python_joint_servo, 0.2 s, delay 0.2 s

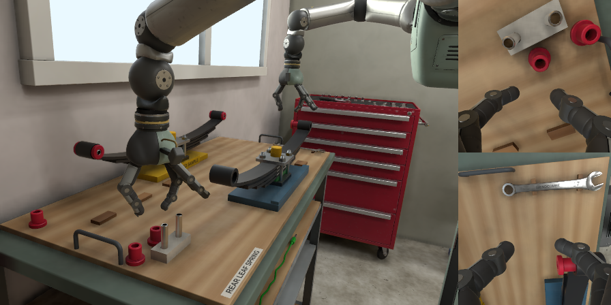R joints 110 51 -118 107 -75 9 -36, 507 -305 188, -1 -1 -100, -100 0 1, 44, tips 0 -32 145, 23 97 134, 0 30 147, -23 100 131. L joints 95 57 -121 75 -65 9 -11, 548 490 78, 0 1 -100, 50 87 1, 33, tips 0 26 145, 23 -102 130, 0 -24 146, -23 -103 129. Torso joints 803. Base. Camera 183 967 343, 39 -88 -26, -91 -42 5
right.servo_j([1.927, 0.890, -2.066, 1.859, -1.314, 0.148, -0.634])
right.gripper.move(0.044)
right.move_thumb(0.000, -0.032, 0.145)
right.move_index(0.023, 0.097, 0.134)
right.move_middle(0.000, 0.030, 0.147)
right.move_ring(-0.023, 0.100, 0.131)
left.servo_j([1.664, 0.992, -2.114, 1.308, -1.131, 0.155, -0.185])
left.gripper.move(0.033)
left.move_thumb(0.000, 0.026, 0.145)
left.move_index(0.023, -0.102, 0.130)
left.move_middle(0.000, -0.024, 0.146)
left.move_ring(-0.023, -0.103, 0.129)
torso.move(0.803)
base.move(0.000, 0.000, 0.000)

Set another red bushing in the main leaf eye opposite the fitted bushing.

right.gripper.move(0.045)
right.move_index(0.023, 0.102, 0.129)
right.move_middle(0.000, 0.031, 0.147)
right.move_ring(-0.023, 0.104, 0.128)
left.servo_j([1.616, 1.011, -2.121, 1.300, -1.089, 0.147, -0.205])
left.move_thumb(0.000, 0.027, 0.144)
left.move_index(0.023, -0.103, 0.129)
left.move_middle(0.000, -0.025, 0.146)
